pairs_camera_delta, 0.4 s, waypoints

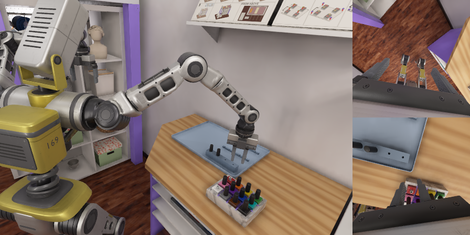R 258 173 857, -6 90 43, 93 20 -30, 30. L -453 -189 1019, -5 90 43, 98 13 -16, 110. Base. Camera 628, 5 -90 -43

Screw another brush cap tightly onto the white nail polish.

R: position x=-34 y=-40 z=+88 rotation rx=+2.2 ry=-41.8 rz=-20.1 | L: position x=+0 y=+0 z=+0 rotation rx=+0.0 ry=+0.0 rz=+0.0 | base forward=+0 left=+0 turn_left=+0.0
